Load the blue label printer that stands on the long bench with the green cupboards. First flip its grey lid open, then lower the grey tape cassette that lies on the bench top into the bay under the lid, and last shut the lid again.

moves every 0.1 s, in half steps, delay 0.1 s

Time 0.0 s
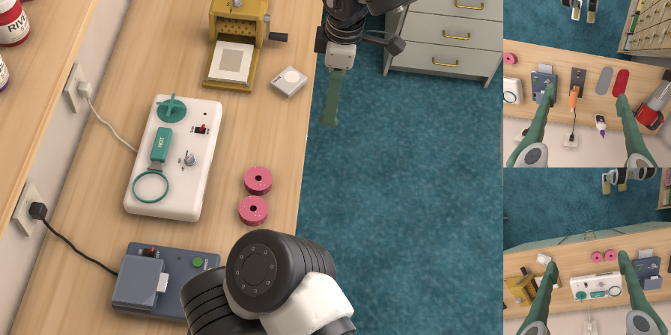C557 R542729433500600500485500401124e613641452 L496715298500600500486500401124e545639243

hold
R497502501498496503500
R493504500492492509500
R489508498483484518500
R484512495475476527500
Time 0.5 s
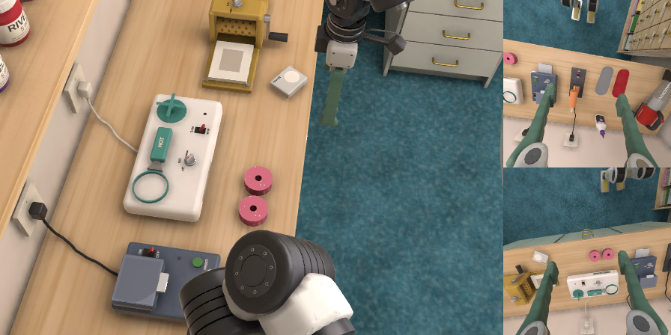C557 R541730433493600494492493401124e618645457 L496716298500600500486500401124e545639243

R477520491467470536500e573588578
R469526482460466544500e580600573
R463530471459464550500e578610565
R460532465458466552500e566620558
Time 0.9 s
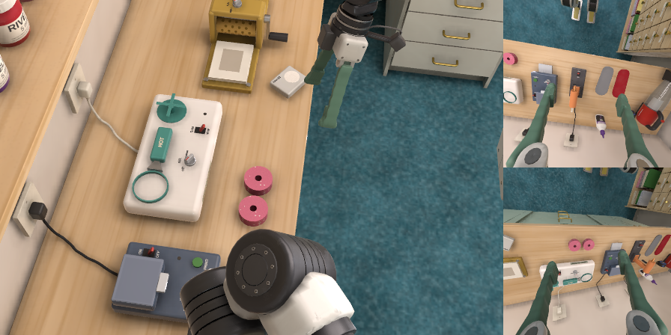C557 R535735429470588464522469407124e633665472 L496716298500600500486500401124e545639243

R463528464463472548500e550616546
R473522470470480538500e538604534
R479518476475486534500e528596523
R481514477477488531500e522584518
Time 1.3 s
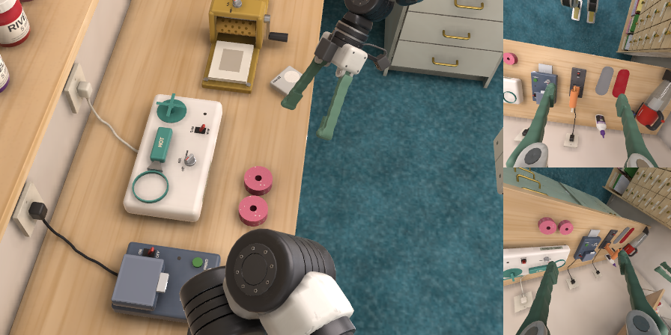C557 R529740423455565439547460421124e641686479 L496715298500600500486500401124e545639243

R483514478479490527500e517556510
R485512482483494525500e515524502
R487512483483496525500e510512499
R487512483483494525500e503514502
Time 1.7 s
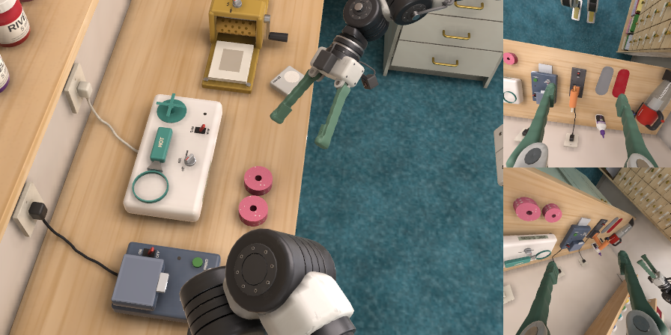C557 R525743419448547429559460430124e644695481 L496715298500600500486500401124e545639243

R487512483482494527500e496522502
R482516475481496533500
R477518468478496541497
R472516465482494534500
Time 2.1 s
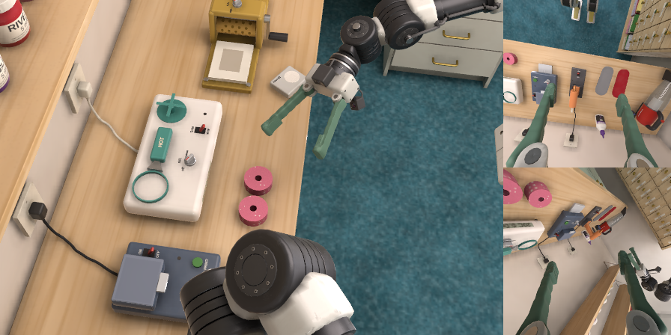C557 R522746413443524421571467438124e642703482 L496715298500600500486500401124e545639243

R468514467491490523496
R466510471499488518500
R466510471501486517500
R465510465505484519500
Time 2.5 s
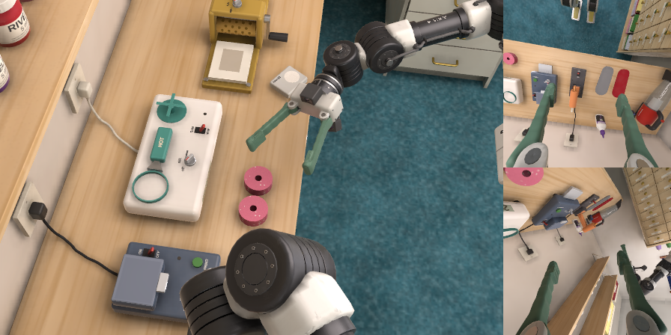C557 R515748407447512416581477446120e634722481 L496715298500600500486500401124e545639243

R462510459508484521497
R459510455511482521500
R457512454516480521500
R456514453519480523500
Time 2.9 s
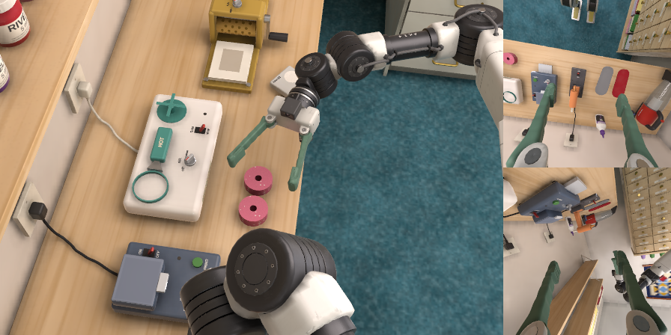C557 R506751398458511410590494457117e619735477 L496715298500600500486500401124e545639243

R456514453523480523497
R457516451529478522500
R457516451533478522500
R457520451540478523500
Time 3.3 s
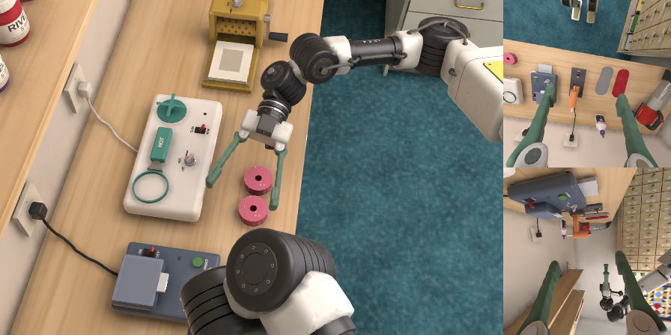C557 R497754387470522407595517473114e598736471 L496715298500600500486500401124e545639244

R458522450548478526497
R458522450555478528500e401432463
R457524451561476531500e401420455
R456526453570472534500
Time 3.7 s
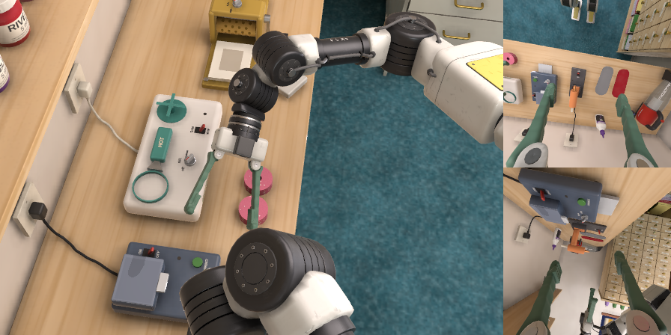C557 R487759377478550416591542501111e577723463 L496715298500600500486500401124e545639244

R456526453577468539496
R456526456584466543500
R456526460587466545500
R459524464587464549500
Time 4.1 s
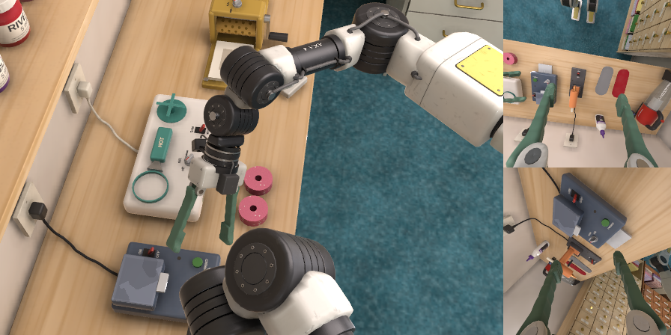C557 R478765368474583451569551551107e558705447 L496716298500600500486500401124e545639244

R461522468585462553495
R464520470584462554500
R471516471578462553500e457456412
R482510475567468544500
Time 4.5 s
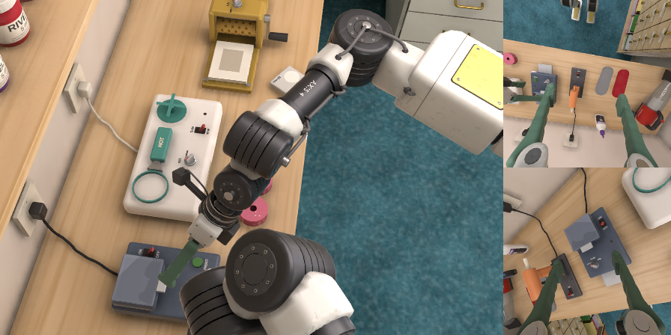C557 R470769362449586493532526591102e547694428 L496716298500600500486500401124e545639244

R491506483554474534500e474470429
R497504489539482525500e482472443
R499502495524488514497e491472460
R499502497510496506497
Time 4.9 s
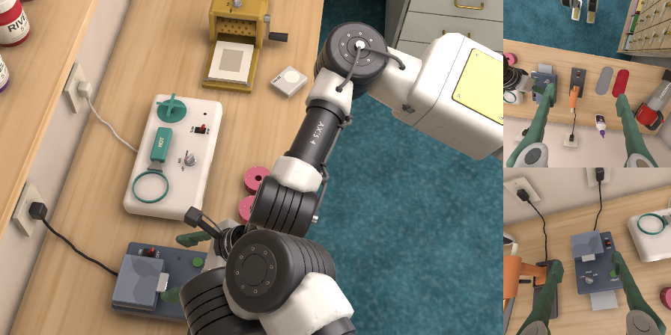C557 R469769359433574509515501599102e544687416 L496716298500600500486500401124e545639243

hold
R503502499500500500500
hold
hold
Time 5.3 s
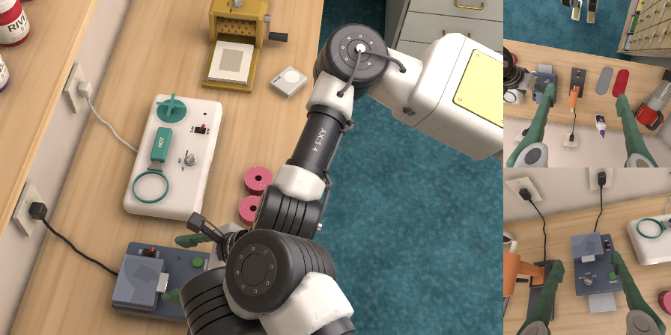C557 R469770359432573510515500599099e544687415 L496715298500600500486500401124e545639243

hold
R493512500501500503492
R487526502500500507472
R480544502500500512500
R474556501501500514465
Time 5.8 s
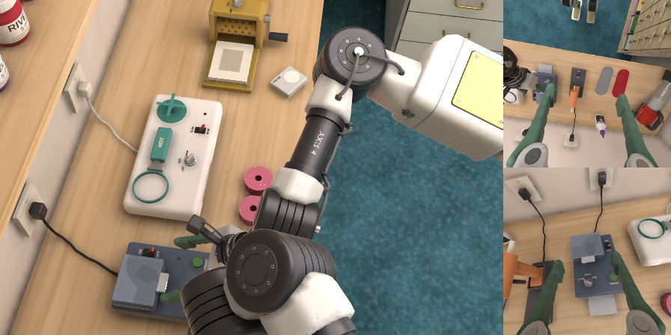C557 R467773359430571510515500599090e543691415 L496715298500600500486500401124e545639243

R471556502502498513500
R473548503501498510500
R479534504
R485522503501500503500
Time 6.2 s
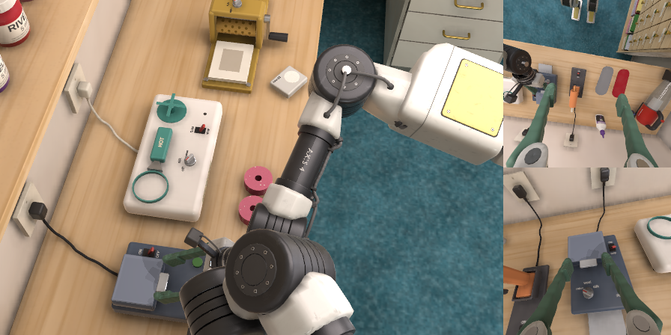C557 R461784360425565511514500599061e541700414 L496716298500600500486500401124e545639243

R492510502
hold
R500500500
R500500500500500500469
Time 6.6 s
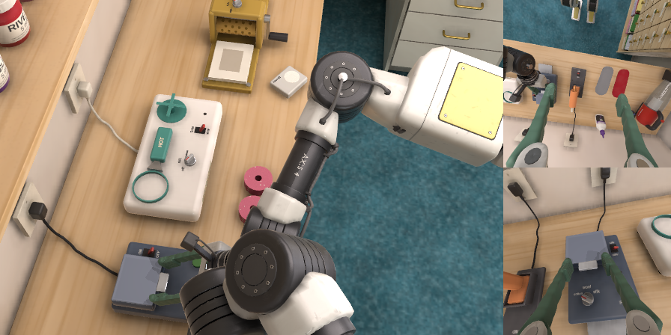C557 R460786360424564511514500599061e541701414 L496715298500600500486500401124e545639243

hold
hold
hold
hold
hold
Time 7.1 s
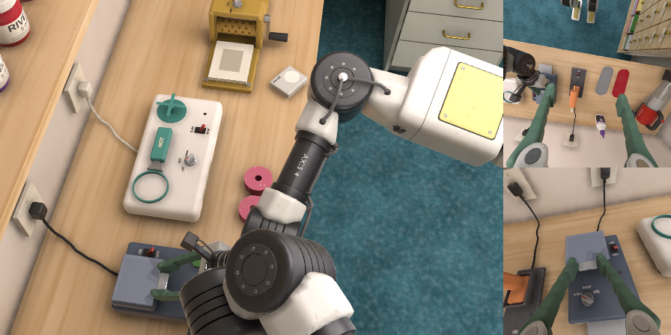C557 R460786360424564511514500599039e541701414 L496715298500600500486500401124e545639243

hold
hold
R501492498498500499500e500486500
R501480498
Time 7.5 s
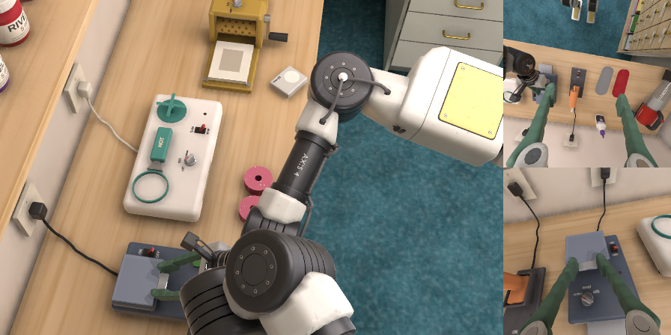C557 R460786360424565511514500599039e541700414 L496716298500600500486500401124e545639243

R498466499498498496500
R496458500498498496500
R487450502499500495500
R480446502499500495500
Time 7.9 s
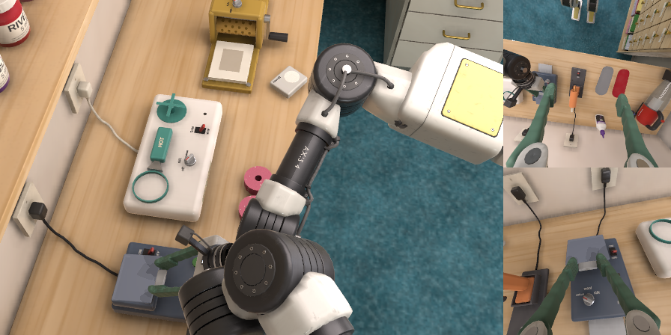C557 R459779360427567510514500599039e542694414 L496716298500600500486500401124e545639243

R467442504500500493500
R459444506498500492500
R451452508498500492500
R444458509500500493500
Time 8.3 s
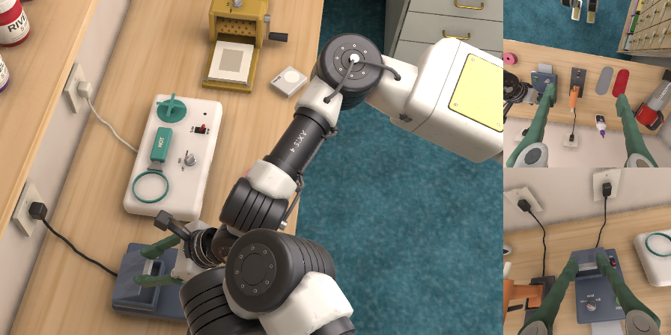C557 R451769361432572509514500599039e542689412 L496716298500600500486500401124e545639243

R442468508500500493500
R442476508499500495500
R447484508499502495500
R454492508499502497500
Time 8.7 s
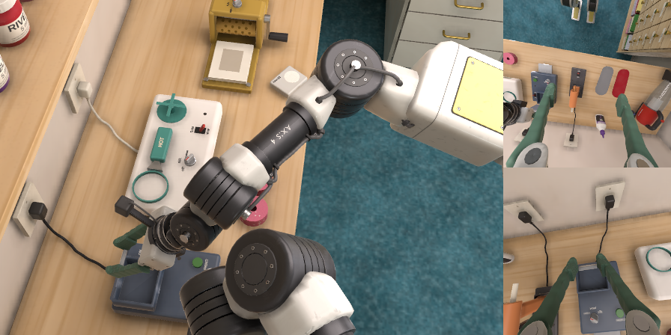C557 R439763363437577508513501599039e540688404 L496716298500600500486500401124e545639243

R465496505500500500500
R475500504500500500517
R486500501
hold
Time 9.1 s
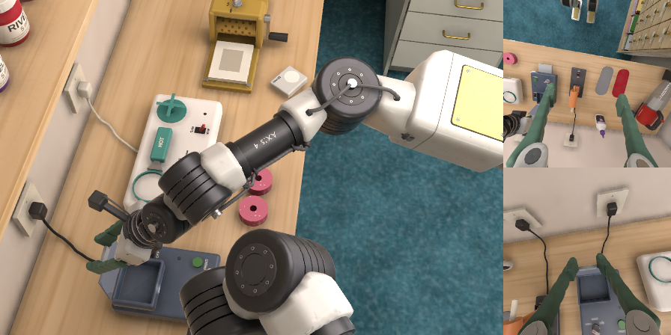C557 R432763364439579508514501599041e539690399 L496715298500600500486500401124e545639243

hold
hold
hold
hold
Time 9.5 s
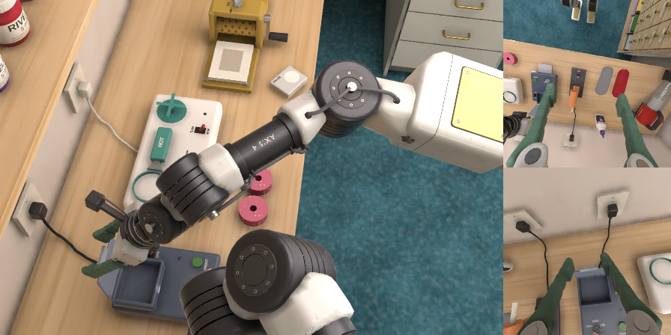C557 R432763364438578508514501599056e539690399 L496715298500600500486500401124e545639243

R512490500500500500504
R527480497500500500510
R553476501e513468540
R573486510500502500509e519468555
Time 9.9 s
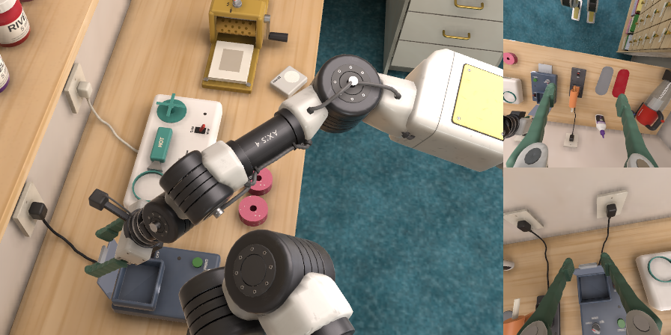C557 R436760364438578508514501599065e541686404 L496716298500600500486500401124e545639243

R573494545500506500500
R565506578500510500503
R560508596500512500500
R559510597501512498500
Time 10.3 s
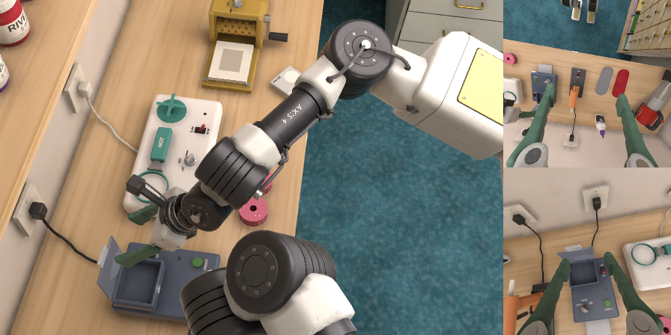C557 R451760375438577512519500598072e547684422 L496715298500600500486500401124e545639243

R559508597501512498500
R560506596501512498505e543496577
R560506596500512500500e549492575
R557506596502512501503
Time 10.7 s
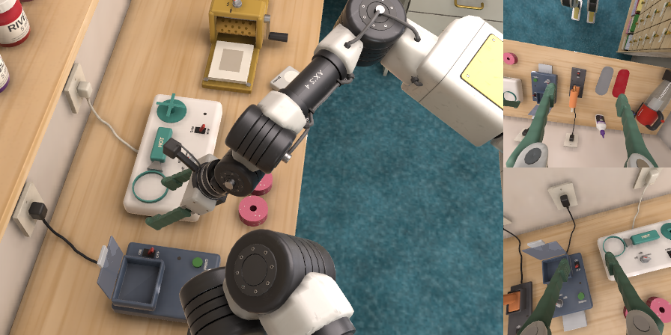C557 R464761395439577517527500596077e556683439 L496715298500600500486500401124e545639243

R559510597502512501500
R558508595500512500503
R560506596501512498500
R560506596503512499500
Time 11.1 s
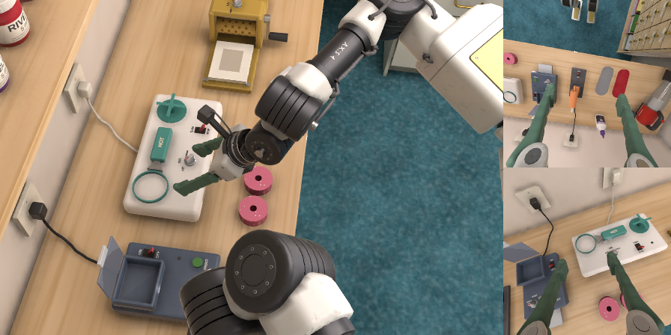C557 R476762415439576522535500594083e569685454 L496716298500600500486500401124e544639243

R558506595502512501500e566506558
R557506596502512501505
R557506596500512500500
R560508596500512500503
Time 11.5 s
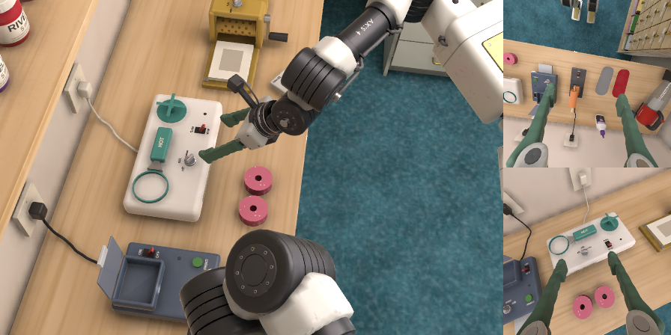C557 R489764436441576528543500590088e584688467 L496716298500600500486500401124e545639243

R560508596502512501500
R560506596502512501503e584522543
R558506595502512501500e587520537
R558506595502512501500e587526533
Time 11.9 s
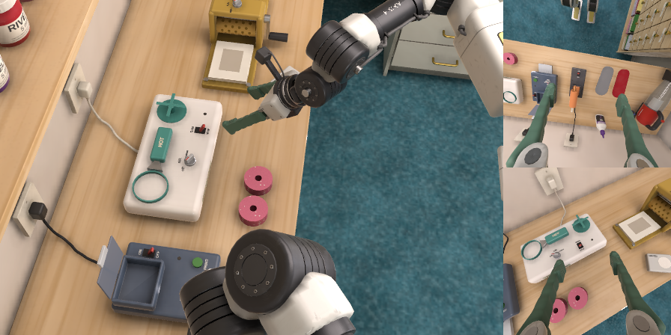C557 R502765456443575534551500586094e603693476 L496716298500600500486500401124e545639243

R558506595502512501500e590530528
R560508596502512501505
R558516595502512501500
R557524592500512500500
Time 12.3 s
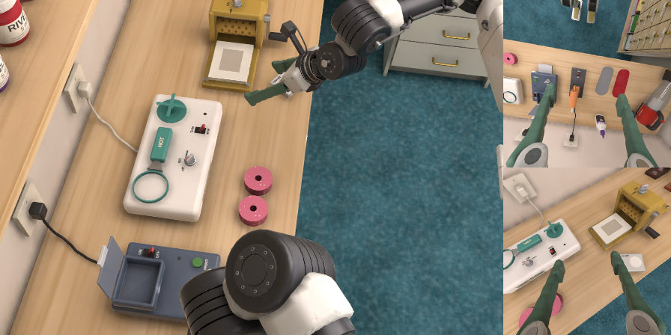C557 R514767476445574539558499582099e622700481 L496716298500600500486500401124e545639243

R555538588500512500500
R552550582501510503504
R544558570501508503500
R537556559502508501500
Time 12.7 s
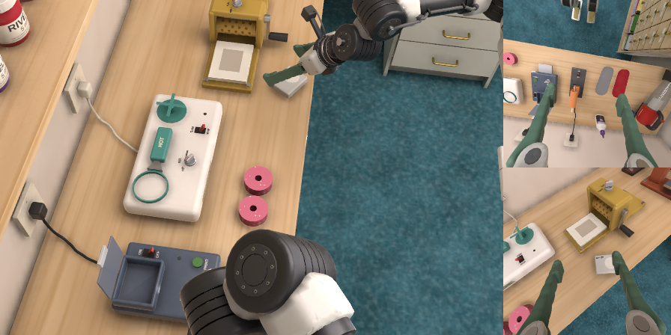C557 R526776494448574543564500577103e637708482 L496715298500600500486500401124e545639243

R526544543502506501500
R519528527
R509512512
R502504504
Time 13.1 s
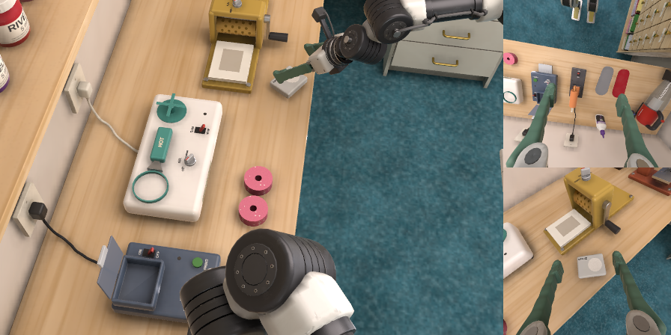C557 R531784503449573545566500575103e642710482 L496716298500600500486500401124e545639243

L500500500
hold
hold
hold
R500510500500502500500
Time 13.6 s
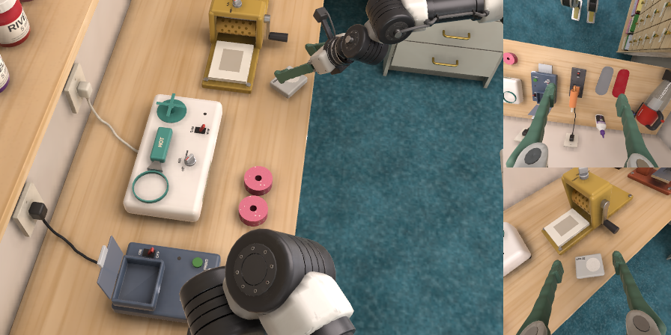C557 R531784503449573545566500575103e642710482 L496715298500600500486500401124e545639243

R498524499500502500497
R498540499
R500550500502500501497
R500548500
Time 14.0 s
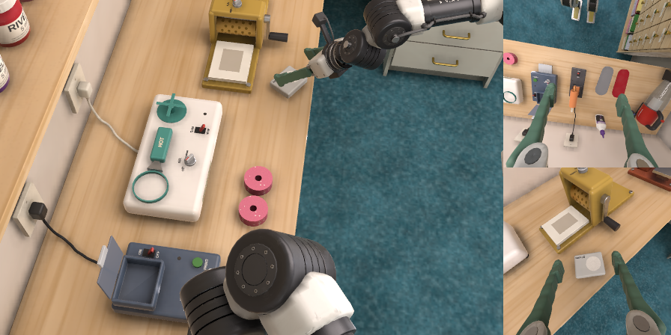C557 R531790503450573546567500574100e640710482 L496716298500600500486500401124e545639243

R501540498
R499530497
R501522498
R500512500499500502497
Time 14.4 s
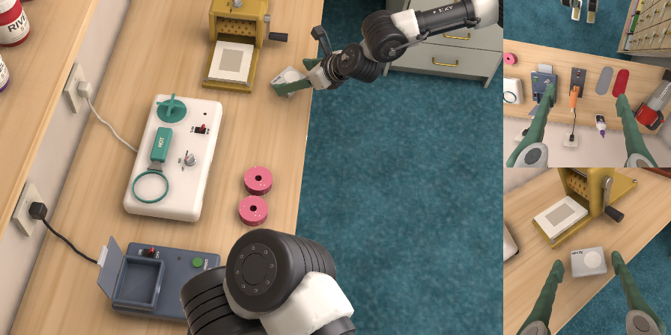C557 R531798502449573546567499574100e639711482 L496715298500600500486500401124e545639243

hold
hold
R500500500500500500463
hold
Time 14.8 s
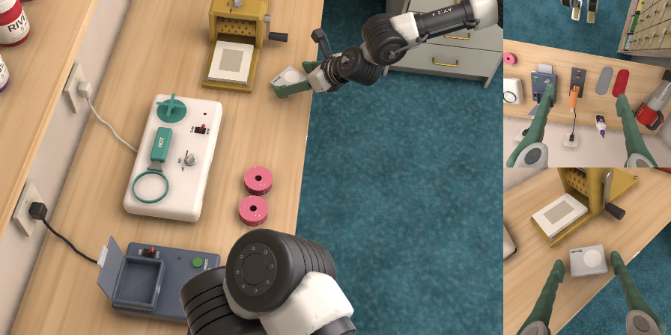C557 R531799503449573546567500574094e639711482 L496715298500600500486500401124e545639243

R500500500
hold
hold
hold
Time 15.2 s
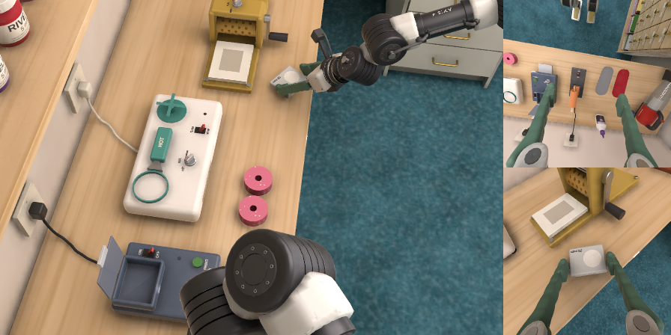C557 R531799503449573546567500574078e639711482 L496715298500600500486500401124e545639243

hold
hold
R498484499
R498464496500498500500
R492442486498498499500
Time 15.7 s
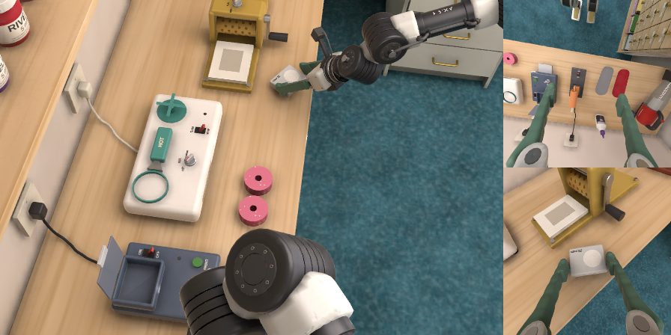C557 R530796502449573546567500574078e640711482 L496716298500600500486500401124e545639243

R483428469499496497500
R473422451499496497500
R463424436499494497500
R457430428499492495500e433464500 Le500500500
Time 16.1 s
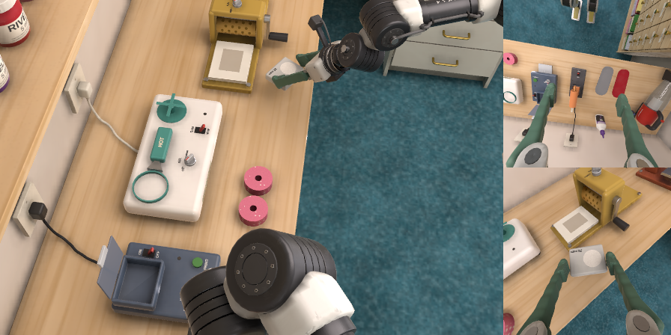C557 R525780493448573543564500577077e636708482 L496715298500600500486500401124e545639243

R455436422499490495500e425456497
R451442410499490495500
R452456404499490495500
R450478403499488495500
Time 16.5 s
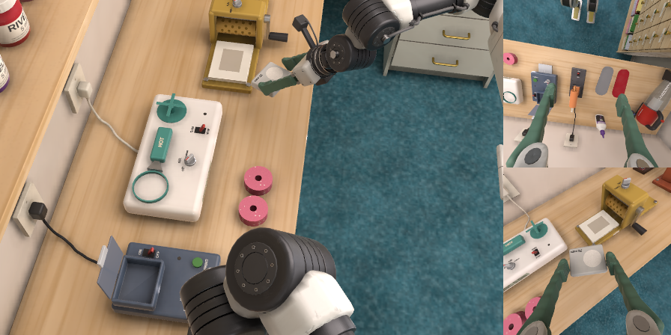C557 R516769475447576539558499581077e619699481 L496715298500600500486500401124e545639244

R449490402499488495500e406460475
R450498401499488495500e409460469
R451498399498488496500
R451498399496488495500
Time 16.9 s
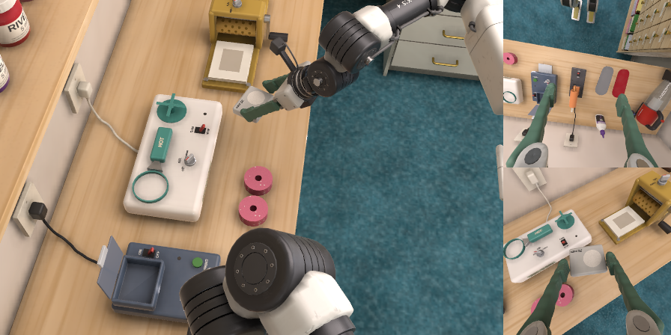C557 R505767454447578533551498586077e599691475 L496716298500600500486500401124e545639244

R451500399496488495500e414468454
R451502402498488496500e418458447
R451500402498488496500e421462442
R451500402498488496500e424472439
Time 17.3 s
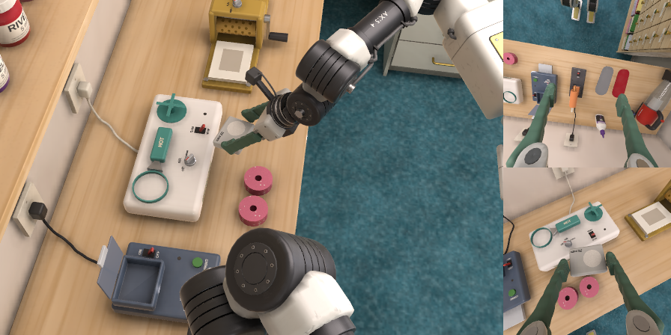C557 R494767433447580527543498590077e581684463 L496716298500600500486500401124e544639243

R452500400498486496500
R451500402498486496500
R451500402498488496500
R450500401498488496500e440490432
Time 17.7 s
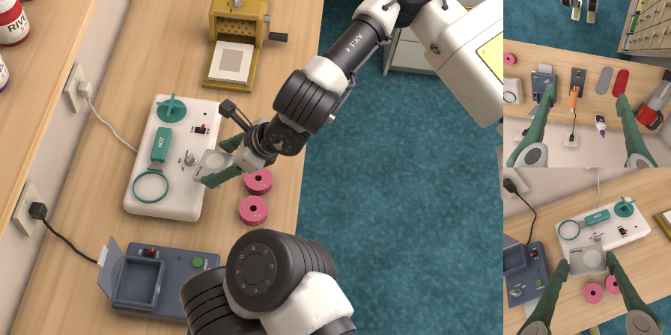C557 R484768412447582521535498594077e566681450 L496715298500600500486500401124e545639243

R451500399498488496500e442492426
R452498400498488496500e448494427
R453498403498488496500
R451498402497488498500
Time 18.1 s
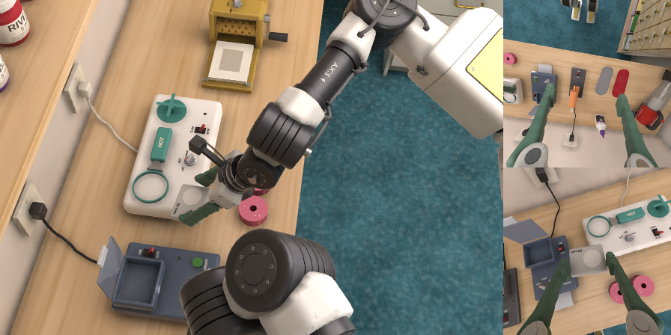C557 R473767391449584515527498596077e554680434 L496715298500600500486500401124e545639243

R451504402498488496500
R445508405497488498500
R441516412497488498500
R440526428498490499500
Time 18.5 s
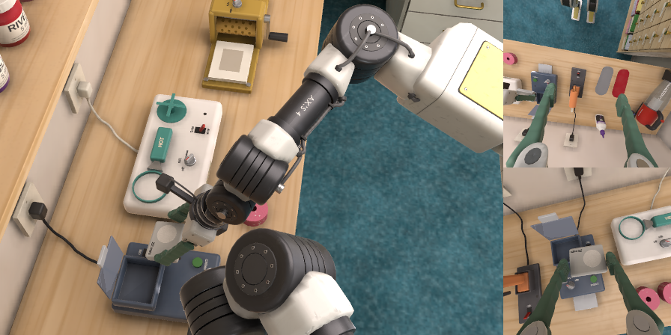C557 R462770371450586509518500598077e545683417 L496715298500600500486500401124e545639243

R442532445498492499500
R456530465
R470520480
R486508492501498503500
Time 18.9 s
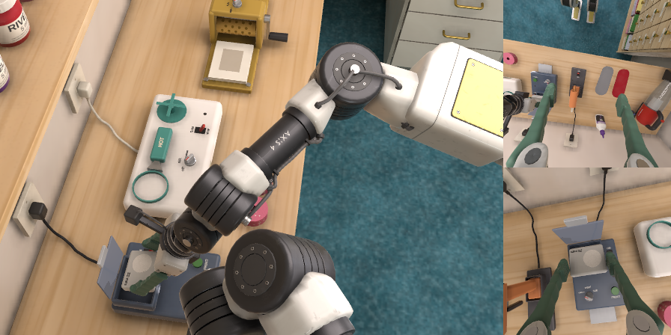C557 R452775362451587507515500599077e540689405 L496716298500600500486500401124e545639243

R497502498
hold
hold
hold
hold
